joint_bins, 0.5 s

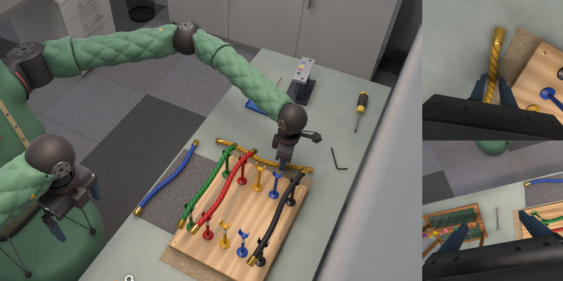R joints 106 44 -77 109 109 -108 70, 673 -162 288, 0 0 -100, 0 100 0, 110. L joints 96 43 -98 69 95 -88 -144, 964 406 23, 0 0 -100, 19 -98 0, 29. Torso joints 464. Camera 1187 -441 1097, -34 57 -75, 87 49 -2

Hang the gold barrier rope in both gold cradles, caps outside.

129 128 128 127 128 127 128 255 128 128 125 128 129 131 128 0 126
